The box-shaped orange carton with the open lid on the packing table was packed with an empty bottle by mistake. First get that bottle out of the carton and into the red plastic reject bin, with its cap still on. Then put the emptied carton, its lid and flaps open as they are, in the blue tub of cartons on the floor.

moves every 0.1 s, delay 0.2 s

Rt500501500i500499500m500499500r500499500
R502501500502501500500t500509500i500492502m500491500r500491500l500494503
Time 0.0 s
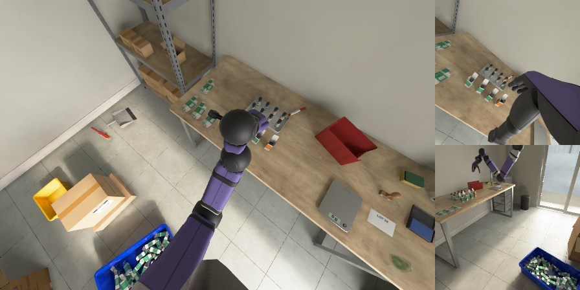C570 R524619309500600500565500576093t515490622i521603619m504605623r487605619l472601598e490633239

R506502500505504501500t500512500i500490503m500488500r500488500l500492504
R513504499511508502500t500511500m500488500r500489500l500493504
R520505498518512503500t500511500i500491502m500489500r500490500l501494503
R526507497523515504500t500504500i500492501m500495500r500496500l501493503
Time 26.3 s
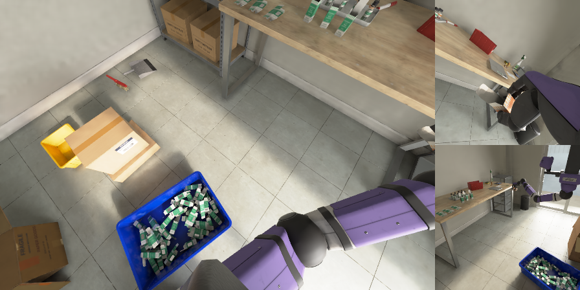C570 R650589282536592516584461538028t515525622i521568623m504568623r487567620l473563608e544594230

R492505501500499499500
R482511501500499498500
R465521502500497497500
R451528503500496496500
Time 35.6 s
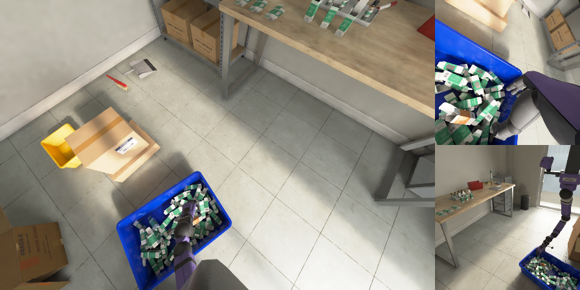C570 R458742235516597481477522595074t515503622i521592622m504592623r488593619l473592603e487637159

done
